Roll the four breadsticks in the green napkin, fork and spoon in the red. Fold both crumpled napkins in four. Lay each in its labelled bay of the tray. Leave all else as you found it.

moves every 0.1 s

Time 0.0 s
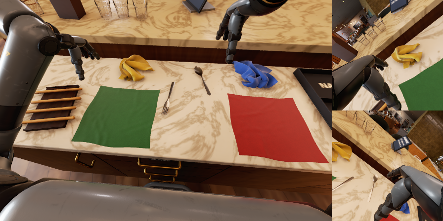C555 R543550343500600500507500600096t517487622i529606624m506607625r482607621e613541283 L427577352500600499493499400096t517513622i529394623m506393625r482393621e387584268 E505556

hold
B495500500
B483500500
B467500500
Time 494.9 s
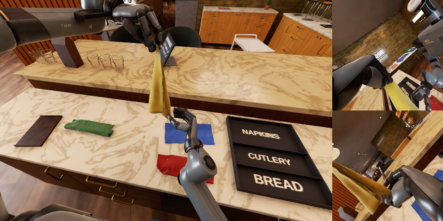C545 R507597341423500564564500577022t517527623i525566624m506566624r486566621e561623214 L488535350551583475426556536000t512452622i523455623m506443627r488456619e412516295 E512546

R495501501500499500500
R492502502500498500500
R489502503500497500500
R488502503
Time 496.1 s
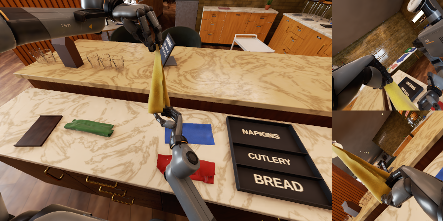C545 R493598344421500561561500579022t517527623i525566624m506566624r486566621e553624220 L488535350551583475426556536000t512452622i523455623m506443627r488456619e412516295 E512546

hold
hold
L501500500
hold
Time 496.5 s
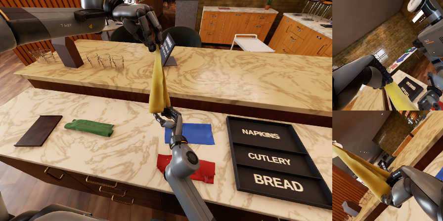C545 R493598344421500561561500579022t517527623i525566624m506566624r486566621e553624220 L488535350551583475426556536000t512452622i523455623m506443627r488456619e413516295 E512546

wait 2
Rt500505500i500496500m500495500r500496500
hold
Rt500505500m500495500r500496500
Rt500504500i500496500m500495500r500496500
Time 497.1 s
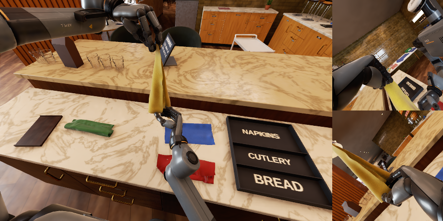C545 R493598344421500561561500579014t517532623i525562624m506561625r486563621e553624220 L488535350551583475426556536000t512452622i523455623m506443627r488456619e413516296 E512546

Rt500504500i500496500m500495500r500496500
Rt500504500i500496500m500495500r500496500
Rt500504500i500496500m500495500r500496500
Rt500504500i500496500m500495500r500496500
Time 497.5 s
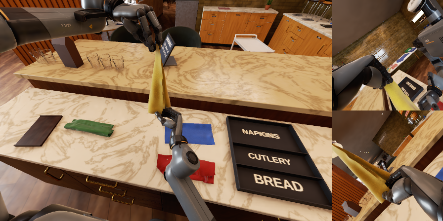C545 R493598344421500561561500579004t517536624i524558624m506555625r486558621e553624220 L488535350551583475426556536000t512452622i523455623m506443627r488456619e413516296 E512546

Rt500504500i500496500m500495500r500496500
Rt500504500i500495500m500495500r500496500
Rt500505500i500495500m500495500r500495500
Rt500506499i499494499r500495500
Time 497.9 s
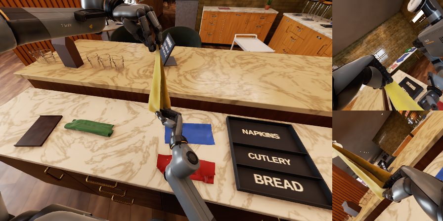C545 R493598344421500561561500579000t517538624i524554625m506551626r487553621e553624220 L488535350551583475426556536000t512452622i523455623m506443627r488456619e413516296 E512546

Rt500505499m500498499r500495500
Rt502515495i499492497m500494497
Rt503525490i499486494m500491495
Rt505533485i498482492m500489494r500499500
